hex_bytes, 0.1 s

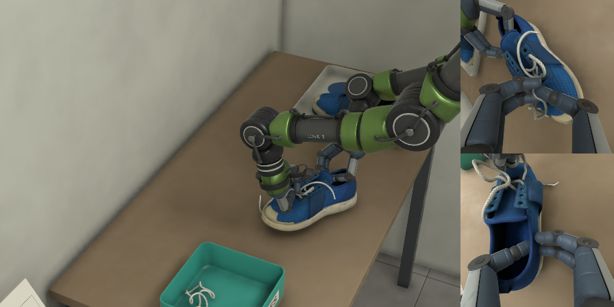R 221 1158 1479, -58 75 -32, -48 1 88, 1, tips 0 -11 128, 12 6 129, -12 8 131. L 136 1126 1388, 39 79 47, -12 56 -82, 0, tips 0 5 129, 12 -4 131, -12 -1 130. Base. Camera 1213, -1 59 81, 100 1 0

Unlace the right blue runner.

800800800800800800FFF8008008008008008008008008008067DB7D28377FF813FFF800800800800800800800800800800800800
